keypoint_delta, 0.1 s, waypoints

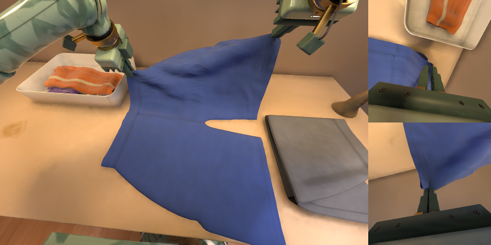R 244 140 384, 5 71 70, -100 -1 8, 2. L -183 258 388, 4 93 36, 6 -36 93, 9. Base. Head 5 55. Camera 388, 0 82 57, 100 0 0

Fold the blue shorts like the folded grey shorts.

R494479459496493507505493506 L495488476502496509503495518 B500500500 E501499
